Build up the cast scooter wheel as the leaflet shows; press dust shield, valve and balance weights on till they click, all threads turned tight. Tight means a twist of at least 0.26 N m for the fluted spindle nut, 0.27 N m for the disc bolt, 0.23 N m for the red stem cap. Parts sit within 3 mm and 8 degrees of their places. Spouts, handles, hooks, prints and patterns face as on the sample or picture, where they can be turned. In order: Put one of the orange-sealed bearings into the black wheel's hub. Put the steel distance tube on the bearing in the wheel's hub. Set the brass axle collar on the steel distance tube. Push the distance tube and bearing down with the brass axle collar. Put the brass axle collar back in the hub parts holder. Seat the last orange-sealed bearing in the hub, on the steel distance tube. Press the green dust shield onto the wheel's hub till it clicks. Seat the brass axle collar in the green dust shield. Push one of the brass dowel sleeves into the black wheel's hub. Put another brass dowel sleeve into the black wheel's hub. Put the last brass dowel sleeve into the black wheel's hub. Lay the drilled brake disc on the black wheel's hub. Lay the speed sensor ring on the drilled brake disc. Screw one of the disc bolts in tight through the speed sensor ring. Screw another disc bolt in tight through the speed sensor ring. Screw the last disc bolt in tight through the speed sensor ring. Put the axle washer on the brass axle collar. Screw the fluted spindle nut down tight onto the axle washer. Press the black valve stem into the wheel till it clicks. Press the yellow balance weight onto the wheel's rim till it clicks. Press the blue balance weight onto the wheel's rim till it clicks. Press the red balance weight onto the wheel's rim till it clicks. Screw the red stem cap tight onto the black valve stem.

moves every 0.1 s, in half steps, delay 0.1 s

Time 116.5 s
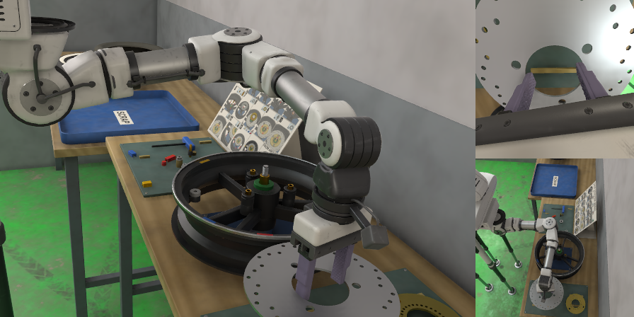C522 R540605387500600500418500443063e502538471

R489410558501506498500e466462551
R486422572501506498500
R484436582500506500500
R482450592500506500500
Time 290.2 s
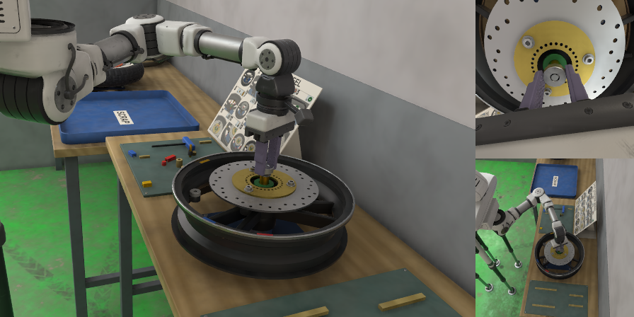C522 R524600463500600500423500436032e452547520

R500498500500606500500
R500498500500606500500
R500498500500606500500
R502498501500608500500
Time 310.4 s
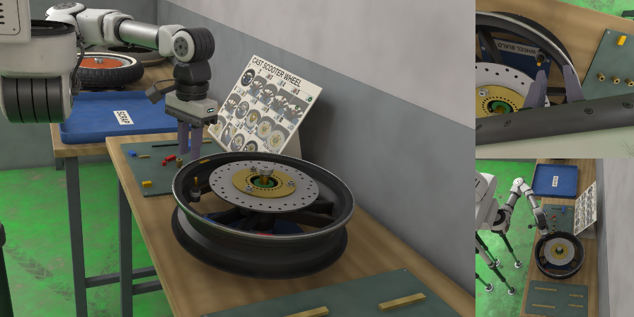C522 R482600476500600500417500556026e404543523

R472508534500420500500
R472506534500422500500
R473506532500422500500
R473506532500420500500
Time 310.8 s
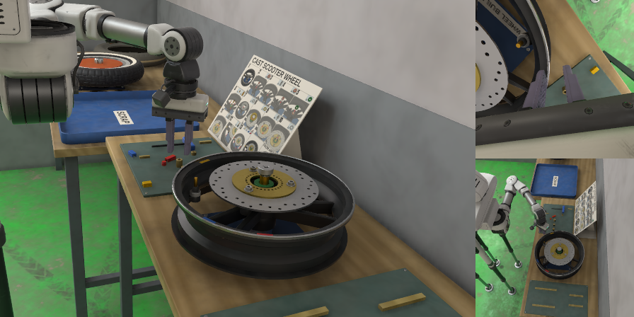C522 R475601483500600500400500499026e392541519

R472506534500420500500e452494480
R472506534500422500500e455494478
R473508532500422500500e455492478
R475508533500420500500
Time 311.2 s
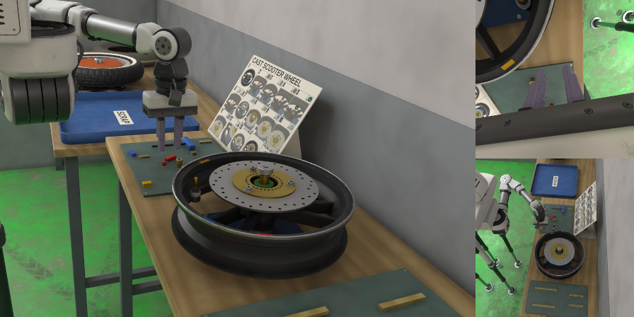C522 R469603491500600500418500443026e382539515

R474506535502420501500
R472506534502422501500
R473506532500422500500
R473506532500422500500
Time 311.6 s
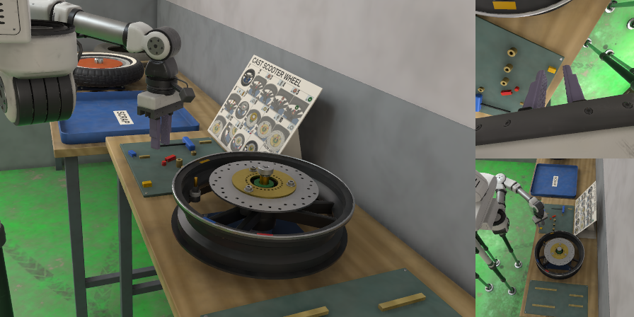C522 R463604498500600500465500406026e374536509

R472510534500420500500
R472520534500422500500
R475546531500428500500
R479570526502436501500
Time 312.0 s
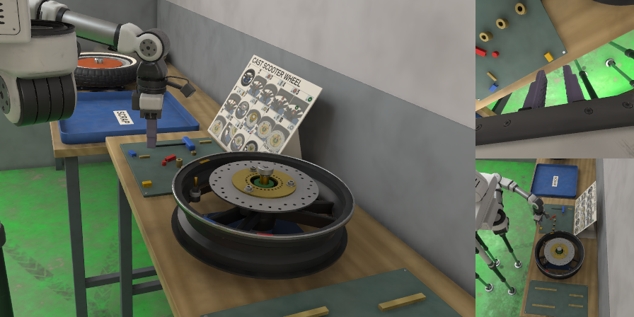C522 R457610505500600500522500403026e368535505

R487582518502456501500e493538508
R492580510500478500500
R497562503500492500500
R500538500
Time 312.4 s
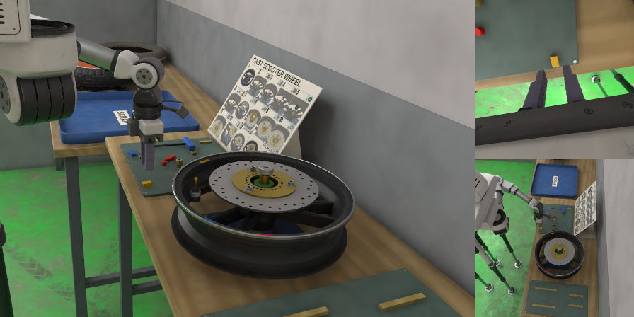C522 R455626508500600500543500410026e368543507

R501518498
hold
hold
hold
R500508500
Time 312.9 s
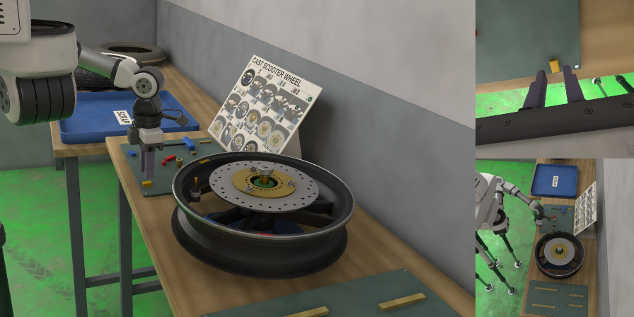C522 R455628508500600501543501410026e368544507

R500518500
R502526501
R502530501
R500526500
